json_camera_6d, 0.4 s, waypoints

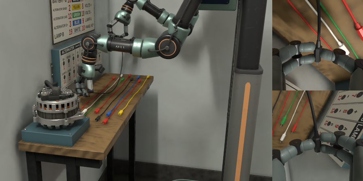R -116 -285 1778, -41 91 5, -81 -34 -47, 7, tips 0 -13 129, 12 11 130, -12 11 130. L -227 21 1422, -20 92 33, 56 38 -74, 6, tips 0 12 128, 12 -11 130, -12 -11 130. Base. Camera 501, 1 -95 -30
{"right": {"position": [-0.116, -0.285, 1.778], "rotation": [0.412, 0.236, -0.880, -0.812, -0.342, -0.472], "gripper": 0.007, "thumb": [0.000, -0.013, 0.129], "index": [0.012, 0.011, 0.130], "middle": [-0.012, 0.011, 0.130]}, "left": {"position": [-0.227, 0.021, 1.422], "rotation": [0.804, -0.035, 0.594, 0.560, 0.382, -0.735], "gripper": 0.006, "thumb": [0.000, 0.012, 0.128], "index": [0.012, -0.011, 0.130], "middle": [-0.012, -0.011, 0.130]}, "base": [0.000, 0.000, 0.000]}

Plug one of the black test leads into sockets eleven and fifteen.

{"right": {"position": [-0.132, -0.255, 1.712], "rotation": [0.644, 0.197, -0.739, -0.623, -0.426, -0.656], "gripper": 0.000, "thumb": [0.000, -0.002, 0.122], "index": [0.012, 0.001, 0.124], "middle": [-0.012, 0.001, 0.125]}, "left": {"position": [-0.226, -0.001, 1.411], "rotation": [0.927, 0.047, 0.373, 0.322, 0.416, -0.850], "gripper": 0.000, "thumb": [0.000, -0.004, 0.118], "index": [0.012, 0.003, 0.122], "middle": [-0.012, 0.003, 0.122]}, "base": [0.000, 0.000, 0.000]}
